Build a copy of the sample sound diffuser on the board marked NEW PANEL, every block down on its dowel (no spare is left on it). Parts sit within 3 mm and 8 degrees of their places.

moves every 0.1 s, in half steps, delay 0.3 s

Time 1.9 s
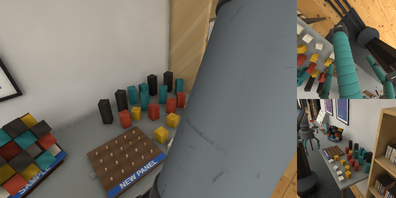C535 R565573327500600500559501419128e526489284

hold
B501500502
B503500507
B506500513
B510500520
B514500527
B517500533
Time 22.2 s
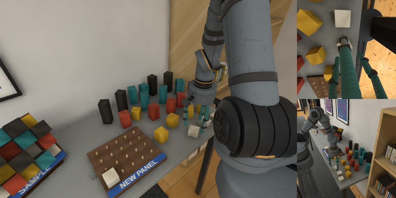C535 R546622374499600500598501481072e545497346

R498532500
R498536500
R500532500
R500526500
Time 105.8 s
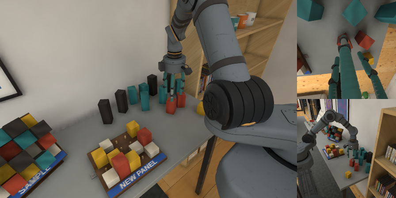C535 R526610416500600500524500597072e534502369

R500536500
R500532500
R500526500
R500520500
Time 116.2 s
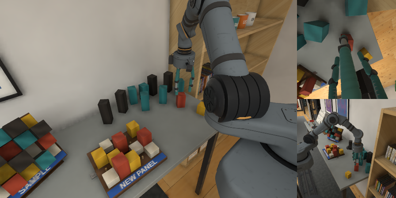C535 R539612428500600500568500573072e542507379

R500520498
R500512500
R500504500
hold
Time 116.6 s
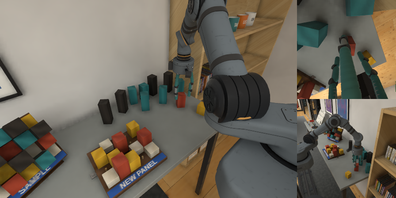C535 R539619428500600500568500573072e541510381

R500498500500500500460
hold
hold
hold
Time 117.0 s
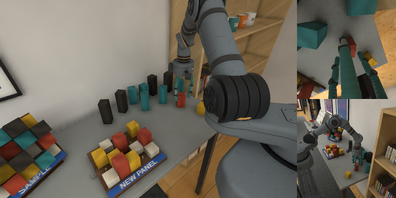C535 R539620428500600500568500573072e541511381

hold
hold
hold
hold
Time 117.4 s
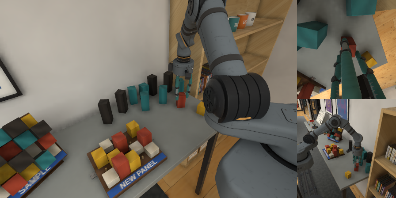C535 R539620428500600500568500573052e541511381

hold
hold
R500490500
R496478498
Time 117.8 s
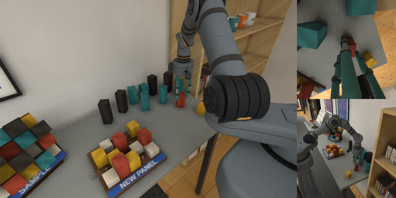C535 R539620428500600500568500573051e541511381

R487464491500498500500
R477454480500496500500
R459448465500492500500
R445452452500490500500
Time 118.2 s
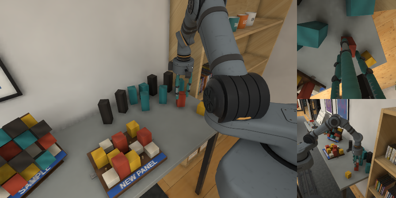C535 R538616428500600500568500573051e541508379

R432460443498488498500
R424468437498486498500e458484441
R419474433498486500500e460486441
R421480433500486500500
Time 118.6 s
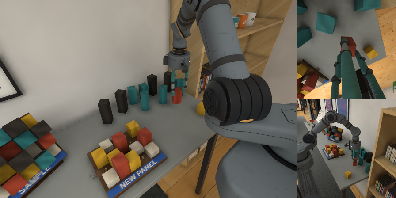C535 R529606420499600501563499577051e535500368

R421484433500486500500
R419486433498486500500
R419486433498486500500
R419486431498486500500
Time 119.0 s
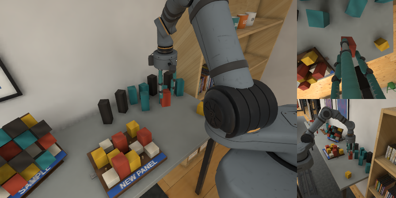C535 R511601405500600501554499584051e526497355

R419484431500486502500
R421484433500486502500
R421486433500486500500
R419486433500486500500
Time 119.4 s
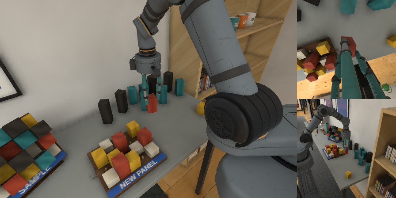C535 R493598391500600500545500589051e518495345

R417486433498486500500
R419486431498486502500
R421486433500486502500
R421486433500486502500e461518463
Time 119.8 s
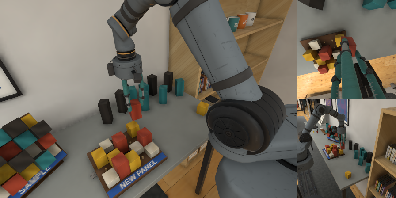C535 R475594376500600501536499593051e510496336

R419490431500484500500
R421494433500486500500
R428504443500488502500
R441516454498490502500
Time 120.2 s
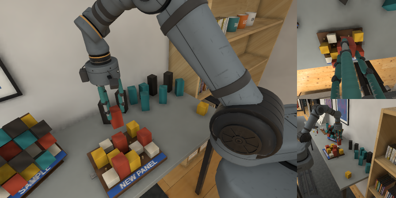C535 R457591362500600500525500597051e501499329

R458528465498492502500
R472534478
R487530489500498502500
R496522496500498502500
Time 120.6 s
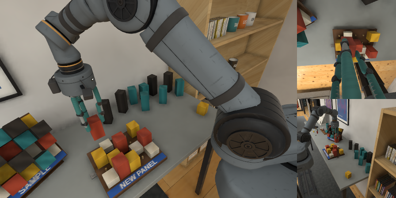C535 R443593350501600500516500599051e493505325

R500512500
R500504500
hold
hold
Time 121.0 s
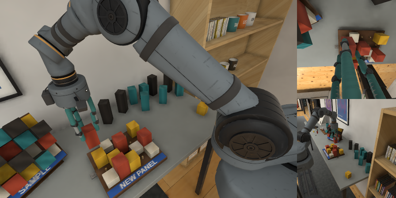C535 R440599348500600500515500599051e491507324

R500506500500498500500
R500512500502496500500
R500518500
R500522500
R500526498
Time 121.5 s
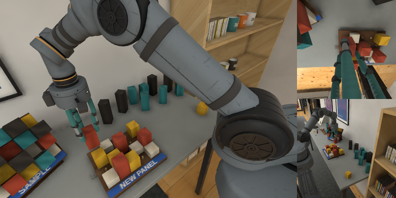C535 R440600348500600500514500599051e490508324

R500528498
R500528498
R500524498
R500520500
